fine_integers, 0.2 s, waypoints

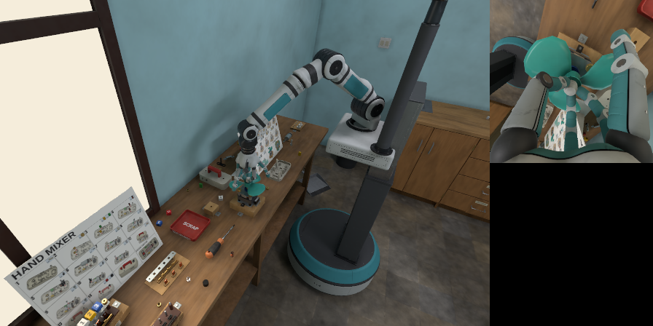R 424 496 176, -4 0 -100, 88 -47 -3, 18, tips 0 -17 146, 90 -29 145, 10 13 146, -11 14 147, -89 -29 145. Base. Camera -24 1304 958, 40 -69 -60, -86 -51 2
42363,49572,17646,-26806,-16039,480,1785,0,-1709,14596,9025,-2928,14517,956,1298,14644,-1063,1398,14709,-8944,-2949,14478,0,0,0

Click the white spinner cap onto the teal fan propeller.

42340,49556,17731,-26780,-16028,523,1990,0,-1830,14567,9178,-2982,14398,1034,1370,14583,-1205,1470,14655,-8928,-2955,14487,20,-41,9
